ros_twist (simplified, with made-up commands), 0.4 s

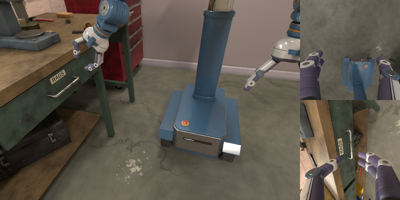R 569 -476 808, 3 -67 -75, 0 75 -67, 40, tips 0 -29 145, 12 28 147, -12 28 147. L 590 175 799, 5 -1 -100, 1 -100 1, 126, tips 0 75 145, 12 -74 147, -12 -74 147. Camera 1103 -30 1085, -76 -26 -59, -30 95 -3

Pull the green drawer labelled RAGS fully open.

right_twist: {linear: {x: -0.006, y: -0.098, z: -0.130}, angular: {x: -0.01, y: 0.03, z: 0.03}}
right_gripper: {position: 0.026}
right_thumb: {thumb_x: 0.000, thumb_y: 0.024, thumb_z: -0.003}
right_index: {index_x: 0.000, index_y: -0.021, index_z: -0.003}
right_middle: {middle_x: 0.000, middle_y: -0.021, middle_z: -0.003}
left_twist: {linear: {x: 0.000, y: 0.000, z: 0.000}, angular: {x: 0.00, y: 0.00, z: 0.00}}
left_gripper: {position: 0.126}
left_thumb: {thumb_x: 0.000, thumb_y: 0.000, thumb_z: 0.000}
left_index: {index_x: 0.000, index_y: 0.000, index_z: 0.000}
left_middle: {middle_x: 0.000, middle_y: 0.000, middle_z: 0.000}
